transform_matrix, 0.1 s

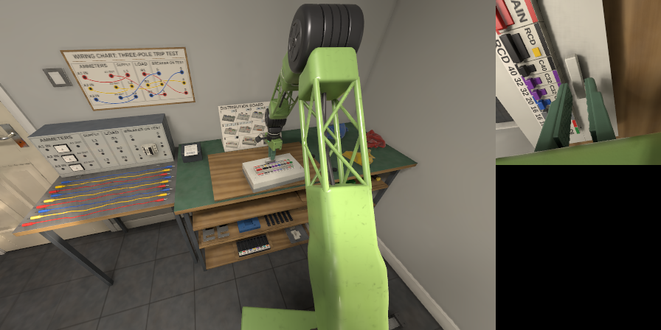R 840 115 100, 0 0 -100, 92 39 0, 19. Base. Head 3 38. Camera 26 200 694, 78 4 -62, 6 -100 0
matrix: -0.392 0.920 -0.002 0.840 0.920 0.392 -0.002 0.115 -0.001 -0.003 -1.000 0.100; gripper: 0.019
base: 0.000 0.000 0.000
head: 0.056 0.671

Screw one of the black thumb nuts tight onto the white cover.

matrix: -0.432 0.902 -0.002 0.855 0.902 0.432 -0.002 0.087 -0.001 -0.002 -1.000 0.118; gripper: 0.018
